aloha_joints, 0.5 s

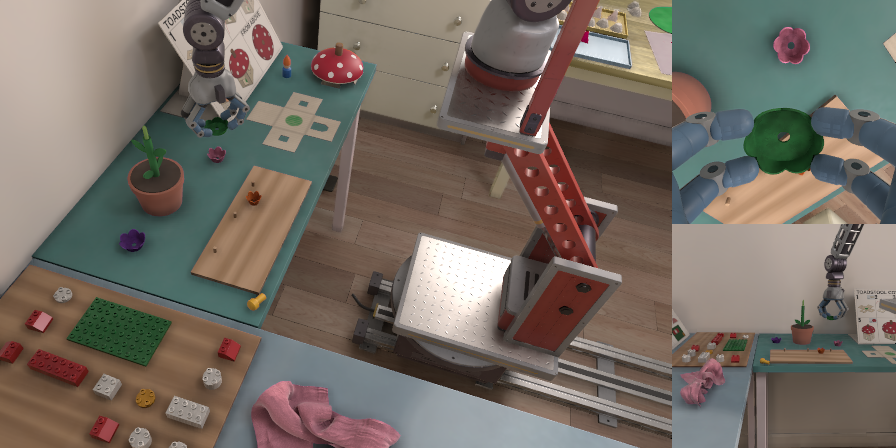R joints -23 58 90 0 33 155, 703 243 145, -1 -1 -100, -66 -75 1, 36, tips 18 -26 130, 18 25 130, -18 26 130, -18 -26 130. Torso joints 601. Camera 236 1086 938, 13 -64 -76, -95 -29 8
[-0.408, 1.012, 1.567, -0.005, 0.570, 2.705, 0.28, 0.018, -0.026, 0.130, 0.018, 0.025, 0.130, -0.018, 0.026, 0.130, -0.018, -0.026, 0.130, 0.601]

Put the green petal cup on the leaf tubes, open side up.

[-0.474, 1.037, 1.229, 0.001, 0.885, 2.534, 0.27, 0.018, -0.026, 0.130, 0.018, 0.025, 0.130, -0.018, 0.026, 0.130, -0.018, -0.026, 0.130, 0.601]
